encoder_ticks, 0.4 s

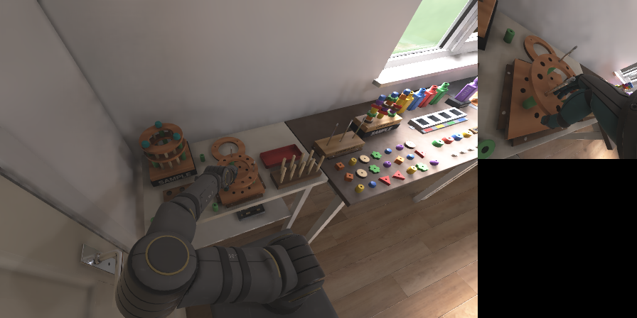R joints -89 55 -77 135 60 21 13, 423 19 100, 0 -3 -100, 76 -66 2, 46, tips 13 10 105, 19 68 106, 6 69 105. Torso joints 576. Base. Camera 12 133 744, 61 -22 -76, -34 -94 0
1039,2678,1167,3579,2733,2282,2193,46,13,10,105,19,68,106,6,69,105,576,0,0,2048

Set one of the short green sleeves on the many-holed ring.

970,2692,1033,3572,2664,2385,2212,47,13,10,105,19,68,106,6,69,105,576,0,0,2048
